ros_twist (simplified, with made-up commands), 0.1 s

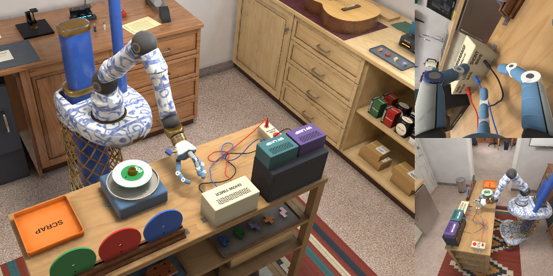R 610 36 92, 88 -17 -44, -43 9 -90, 58, tips 0 -38 147, 32 18 146, -32 18 147. Base. Camera 1575 -841 1385, -55 53 -64, 66 75 5

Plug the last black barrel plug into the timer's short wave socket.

twist: {linear: {x: -0.086, y: 0.008, z: 0.102}, angular: {x: 0.08, y: 0.32, z: -0.23}}
gripper: {position: 0.091}
thumb: {thumb_x: 0.000, thumb_y: -0.055, thumb_z: 0.000}
index: {index_x: 0.046, index_y: 0.027, index_z: 0.001}
middle: {middle_x: -0.045, middle_y: 0.026, middle_z: 0.001}
cmd_vel: {linear: {x: 0.000, y: 0.000}, angular: {z: 0.00}}
